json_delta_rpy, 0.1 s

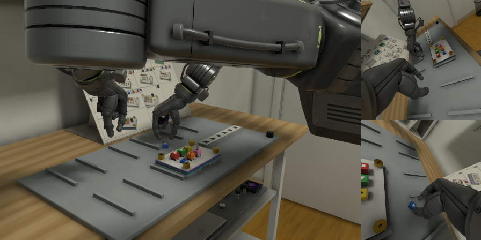R 509 11 45, 0 0 -100, 74 68 0, 10, tips 12 23 104, 13 55 105, 5 37 62, -8 34 55, -18 33 50. L 447 243 139, 0 0 -100, -32 95 0, 11, tips 12 -23 104, 12 -56 105, 6 -36 62, -8 -33 56, -18 -33 50. Base. Camera -41 673 361, 58 -76 -30, -79 -61 3

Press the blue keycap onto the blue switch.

{"right": {"position": {"x": -0.2, "y": -0.3, "z": 0.1}}, "left": {"grip": 0.14}}
